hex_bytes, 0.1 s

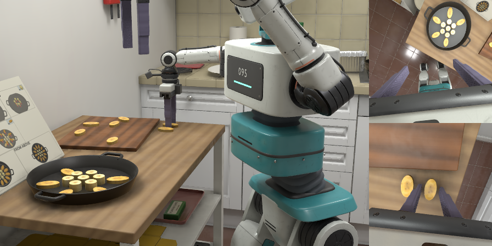R -61 541 2004, 0 100 0, 26 0 97, 49. L -124 151 1293, 0 100 0, -37 0 93, 128. Base. Camera 556, 0 26 97, 100 1 0

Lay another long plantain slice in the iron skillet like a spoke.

800800800800800800C3E800800800800800800000800800800
